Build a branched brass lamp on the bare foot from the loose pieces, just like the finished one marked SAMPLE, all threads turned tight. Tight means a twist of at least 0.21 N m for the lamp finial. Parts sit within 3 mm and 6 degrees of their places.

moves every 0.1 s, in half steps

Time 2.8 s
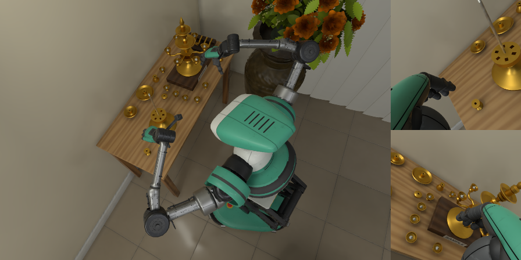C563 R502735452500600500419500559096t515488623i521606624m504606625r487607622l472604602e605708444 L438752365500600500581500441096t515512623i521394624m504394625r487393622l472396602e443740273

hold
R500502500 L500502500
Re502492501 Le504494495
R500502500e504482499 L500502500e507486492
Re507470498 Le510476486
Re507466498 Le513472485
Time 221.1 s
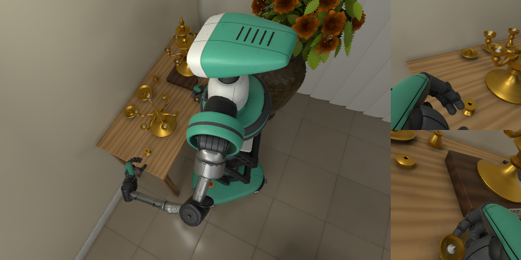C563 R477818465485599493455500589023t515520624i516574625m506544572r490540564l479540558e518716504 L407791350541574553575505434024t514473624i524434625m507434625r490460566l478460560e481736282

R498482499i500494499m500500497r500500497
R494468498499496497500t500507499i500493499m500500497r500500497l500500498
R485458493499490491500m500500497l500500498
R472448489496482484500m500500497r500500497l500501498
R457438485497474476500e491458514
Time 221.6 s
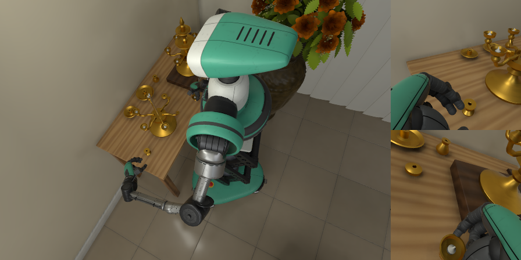C563 R474809463493599490447505585023t515521624i515573625m506544567r490540560l479540554e520711507 L407791350541574553575505434024t514473624i524434625m507434625r490460566l478460560e481736282

R443430482498466472500m500500497r500501498l500501498e480458511
R429428480501460469500
R424422481503456470500
R426414483504454472500m500501499r500501499
R431408481503452478500
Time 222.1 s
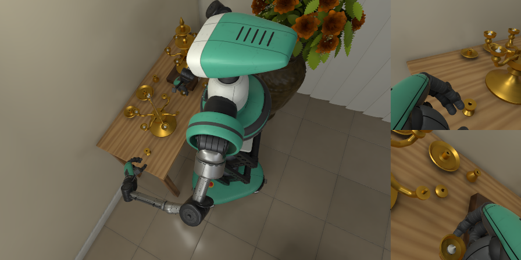C563 R457789458521598495424519562023t515521624i515573625m506544565r490541558l478541553e513702508 L407791350541574553575505434024t514473624i524434625m507434625r490460566l478460560e481736282

R438406470499448483500
R446414458497446491500e469466499
R455428448492444498500e475470499
R465450443490444505500e485480500
R475470444486446510500
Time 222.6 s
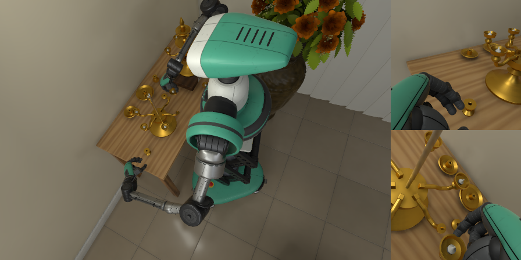C563 R445771447525597501405524519023t515521624i515573625m506545564r490542558l478541553e506695508 L407791350541574553575505434024t514473624i524434625m507434625r490460566l478460560e481737282

R484486449486446512500
R491498455485446514500
R496506459483448516500
R501512463481448515500
R504514466481450513500
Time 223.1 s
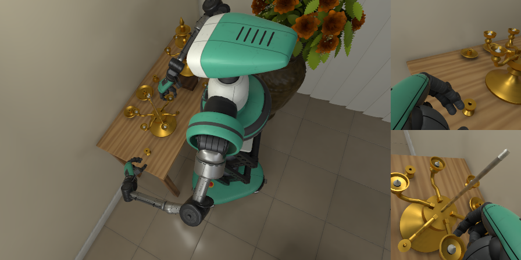C563 R443771435513599497405512471023t515521624i515573625m506545564r490542558l478541553e509695509 L407791350541574553575505434024t514473624i524434625m507434625r490460566l478460560e481737282

R509516471480456511500
R513518477481464509500
R516516482481472507500
R514512490486482504500
hold
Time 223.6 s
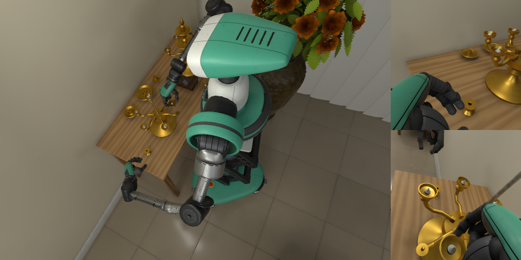C563 R446775430509599486415501447023t515521624i515573625m506545564r490542558l478541553e512696509 L407791350541574553575505434024t514473624i524434625m507434625r490460566l478460560e481737282

R503502499
hold
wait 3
R503500499
Re496496499
R503500499500498500500
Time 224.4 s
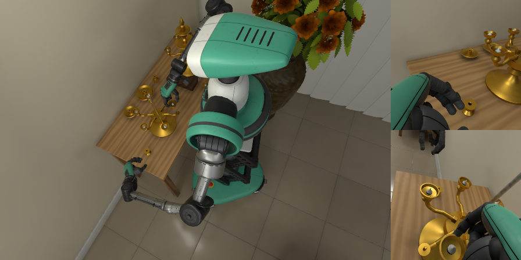C563 R446775430509599486415500447023t515521624i515573625m506545564r490542558l478541553e513696509 L407791350541574553575505434024t514473624i524434625m507434625r490460566l478460560e481737282

hold
hold
hold
R512500483
R523502465500502500500
R526508462
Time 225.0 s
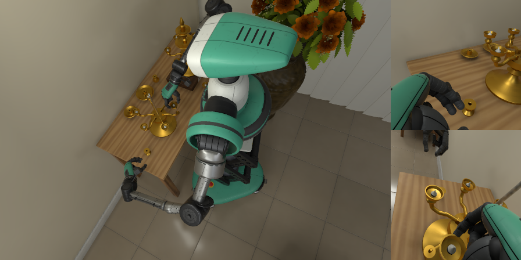C563 R448775427510599486415501447023t515521624i515573625m506545564r490542558l478541553e512696509 L407791350541574553575505434024t514473624i524434625m507434625r490460566l478460560e481736282

R519512472
R510514486
R504514493
R501516498
R500516500
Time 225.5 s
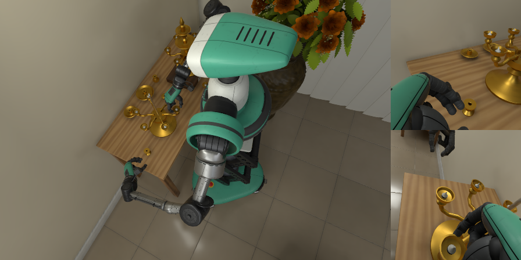C563 R451779423509599486415501447023t515521624i515573625m506545564r490542558l478541553e510699508 L407791350541574553575505434024t514473624i524434625m507434625r490460566l478460560e481736282

R499514502
R500512500
R500508500
R500504500
hold
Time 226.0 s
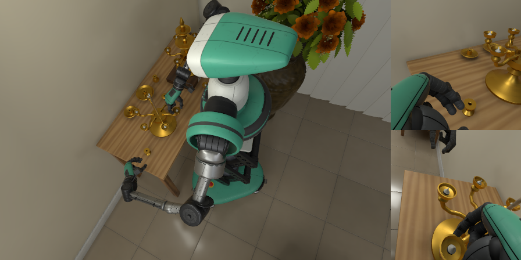C563 R451782423509599486415501447023t515521624i515573625m506545564r490542558l478541553e509701508 L407791350541574553575505434024t514473624i524434625m507434625r490460566l478460560e481736282

hold
hold
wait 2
R498498499
hold
hold
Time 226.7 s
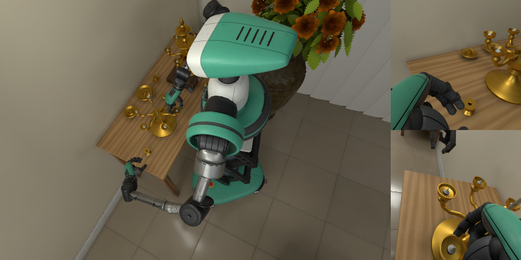C563 R451782423509599486415501447023t515521624i515573625m506545564r490542558l478541553e509701508 L407791350541574553575505434024t514473624i524434625m507434625r490460566l478460560e481736282

hold
R499500502t500504500i501497500
R499502502t499500500i500500501
R500500500t500499500i500501500
R500498500t500499500i500502500
Rt500498500i500502499
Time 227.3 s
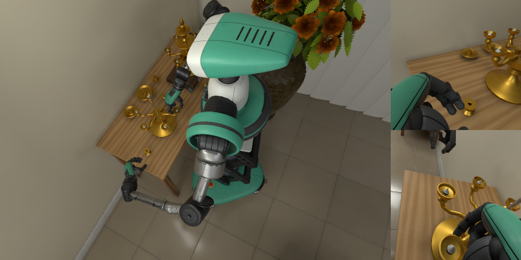C563 R451782423509599486415501447026t515519624i515575626m506545564r490542558l478541553e509701508 L407791350541574553575505434024t514473624i524434625m507434625r490460566l478460560e481736282

R499494502t500497500i500503500
R499486502t500492500i500508500m500499504r500500502l500500502
R497474503t500491500i500509500m500500506l500500503
R496468505m500500506r500499506l500500503
R493466508502502501500m500500506l500500503
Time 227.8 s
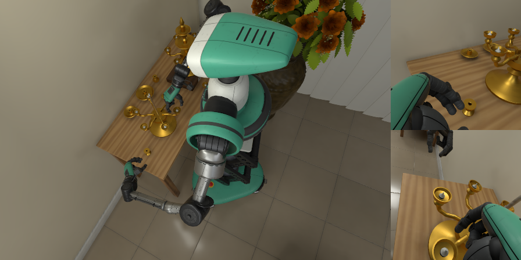C563 R450777424509599486415500447040t515509624i515584625m506544570r490541562l478541556e511699509 L407791350541574553575505434024t514473624i524434625m507434625r490460566l478460560e481736282

R487462515505506497500r500499505
R475458526508514494500r500500502e497476503
R459470544511526493500m500500501r500500502l500500501e491478501
R445490563514536494500e486486498
R440508580516544495500
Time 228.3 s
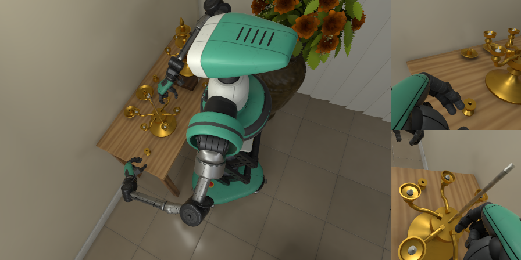C563 R443770432511599491408507462041t515508624i515585625m506544574r490540566l478541558e510694509 L407791350541574553575505434024t514473624i524434625m507434625r490460566l478460560e481737282

R439516594520548498500l501498502
R450528602520548502500
R459536600517548505500
R468548589509546511500
R477556575502540515500
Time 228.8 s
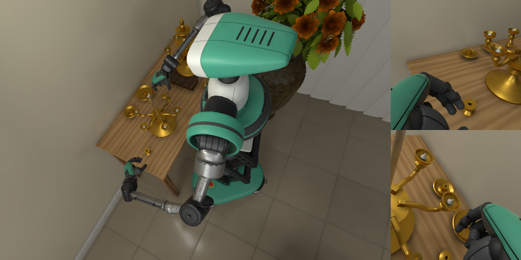C563 R430779458507600500400507507041t515509624i515585625m506544574r490540566l479539560e510696509 L407791350541574553575505434024t514473624i524434625m507434625r490460566l478460560e481736282

R486556559497532516500
R492544546496522513500
R496524526498512508500
R499508510
hold
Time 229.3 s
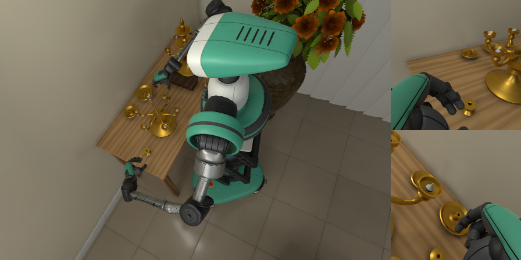C563 R428787466499600497402500521041t515509624i515585625m506544574r490540566l479539560e513700509 L407791350541574553575505434024t514473624i524434625m507434625r490460566l478460560e481736282

hold
hold
Re509514499
Re518528497
Re522534496
R500500500e523534494
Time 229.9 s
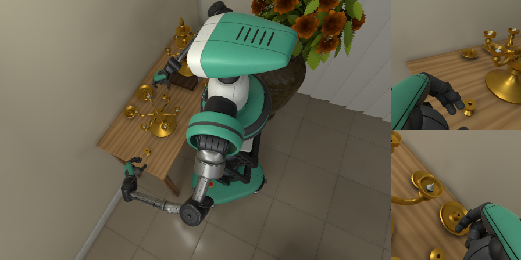C563 R428787466499600498402500521041t515509624i515585625m506544574r490540566l479539560e515704508 L407791350541574553575505434024t514473624i524434625m507434625r490460566l478460560e481737282

Re521536492
R500500500499502502500e521534492
Re522536490
Re523536488
Re523536486
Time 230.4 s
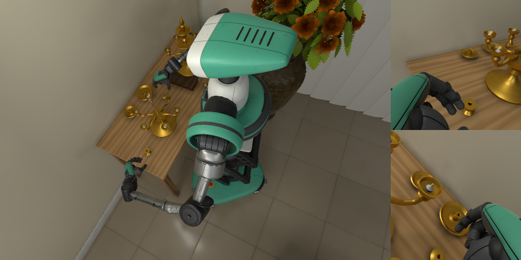C563 R427787466499600498402499521041t515509624i515585625m506544574r490540566l479539560e521713506 L407791350541574553575505434024t514473624i524434625m507434625r490460566l478460560e481736282

Re522540484
Re522542482
Re524546478
R500500500500500500500e525550472
Re527554467
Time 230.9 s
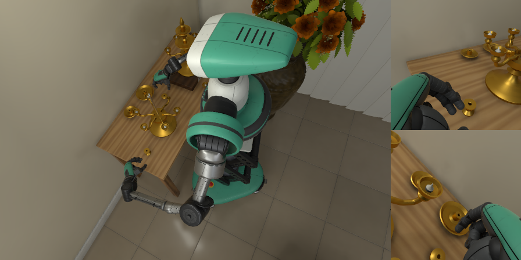C563 R427787466499600497402499521041t515509624i515585625m506544574r490540566l479539560e527724501 L407791350541574553575505434024t514473624i524434625m507434625r490460566l478460560e481737282

Re527556460
Re525560453
R502500501e522552455
R502500501e513530473
hold
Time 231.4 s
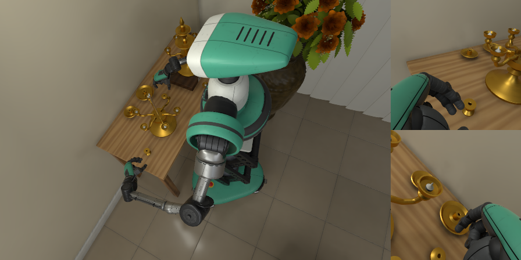C563 R428787466499600497402499521041t515509624i515585625m506544574r490540566l479539560e533736492 L407791350541574553575505434024t514473624i524434625m507434625r490460566l478460560e481736282

hold
R502502501500504500500
R515510500499514504500
R530520497498528506500
R547528496499540510500
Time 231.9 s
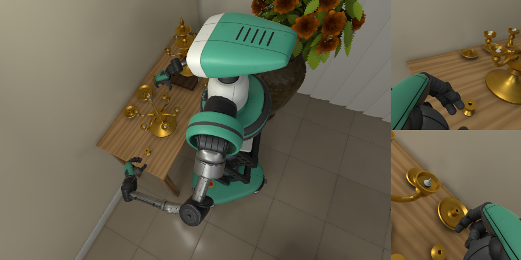C563 R429788466497600497404498527041t515509624i515585625m506544574r490540566l479539560e536737490 L407791350541574553575505434024t514473624i524434625m507434625r490460566l478460560e481736282

R557532497501550511500
R569530500501556511500
R575528500501558509500
R584524505503560505500
R589522511505560504500
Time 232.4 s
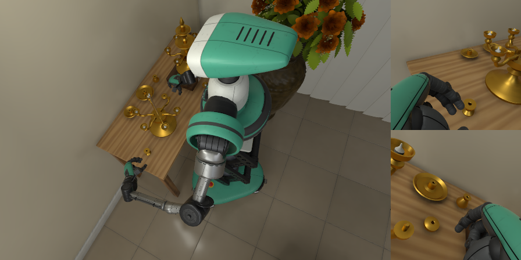C563 R447796466487599501429490569041t515509624i515585625m506544574r490540566l479539560e552743476 L407791350541574553575505434024t514473624i524434625m507434625r490460566l478460560e481736282

R595518517506560502500e559504445
R600518521504560499500e555496450
R606516529501560496500e556490454
R610514536499560497500e557484457
R609514546496558499500e560474462
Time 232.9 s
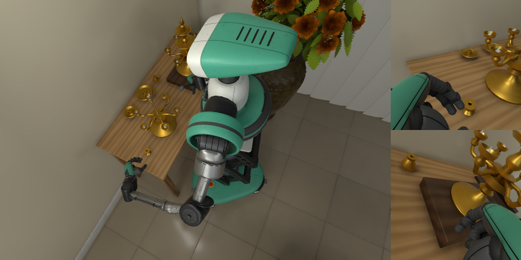C563 R472800473489599508472489595041t515509624i515585625m506544574r490540566l479539560e567742464 L407791350541574553575505434024t514473624i524434625m507434625r490460566l478460560e481737282

R606512556495556503500e558466468
R591508564491548508500
R574508567491540510500
R546516560488528511500
R525526548489518509500
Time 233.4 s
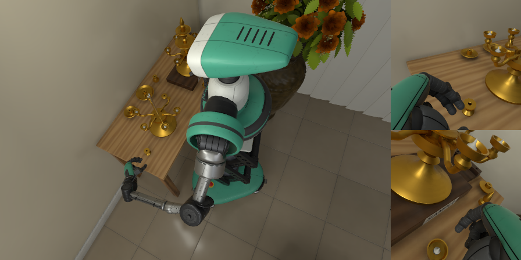C563 R492803488485599504510497599041t515509624i515585625m506544574r490540566l479539560e580733458 L407791350541574553575505434024t514473624i524434625m507434625r490460566l478460560e481736282

R510520528
R503508511499504502500
hold
R501500498500500500500
hold
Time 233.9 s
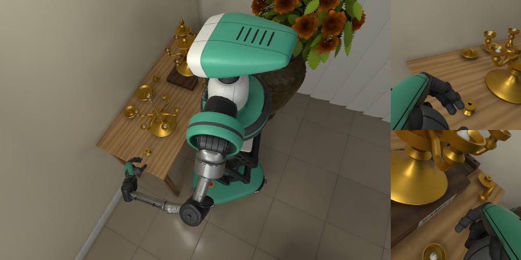C563 R494805491483598502514500599041t515509624i515585625m506544574r490540566l479539560e580733457 L407791350541574553575505434024t514473624i524434625m507434625r490460566l478460560e481736282

hold
R492518500e491508508
R486536498
R484546497
R489546496
